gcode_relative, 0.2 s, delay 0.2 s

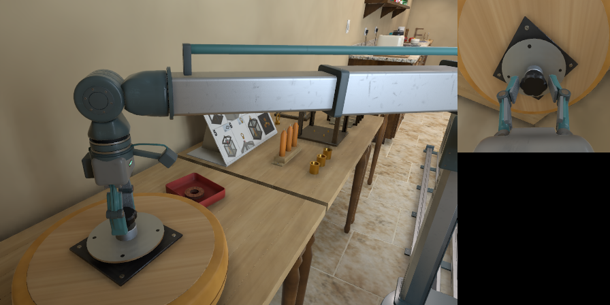R 737 -681 934, 0 0 -100, 78 62 0, 55. Base. Camera 1007 -271 1270, -76 -50 -41, -55 83 0

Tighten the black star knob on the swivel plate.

G91 G1 X0.0 Y0.0 Z0.0 A0.0 B0.0 C24.5 S54.8
